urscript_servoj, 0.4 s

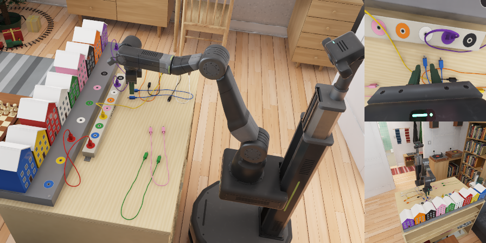R joints 8 39 54 0 87 -21, 635 -145 922, 0 0 -100, 22 -97 0, 24. Torso joints 263. Base. Camera 298 1066 1962, 6 -71 -70, -99 -15 7
servoj([0.1367, 0.6743, 0.9373, 0.0010, 1.5253, -0.3614])
rq_move(200)
set_torso([0.263])
set_base([0.000, 0.000, 0.0000])

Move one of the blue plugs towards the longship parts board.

servoj([0.1348, 0.6786, 0.9521, 0.0011, 1.5062, -0.3596])
set_base([0.000, 0.000, 0.0001])
